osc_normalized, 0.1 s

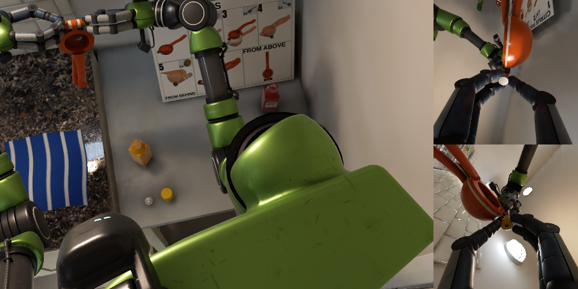R 632 -198 486, 28 92 27, -79 6 61, 17, tips 0 -17 145, 12 16 146, -12 18 146. L 654 -138 506, -33 -91 -25, 94 -31 -13, 4, tips 0 11 145, 12 -13 146, -12 -7 146. Base. Camera 8 -57 1347, 26 -20 -94, -61 -79 0

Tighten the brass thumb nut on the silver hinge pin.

[0.002, -0.007, 0.004, -0.083, -0.269, -0.083, 0.72, 0.000, -0.010, -0.002, 0.000, 0.000, 0.000, 0.000, 0.000, 0.000, -0.003, 0.003, -0.005, 0.070, 0.238, 0.069, 1.00, 0.000, 0.000, 0.000, 0.000, 0.000, 0.000, 0.000, 0.000, 0.000, 0.000, 0.000, 0.000]
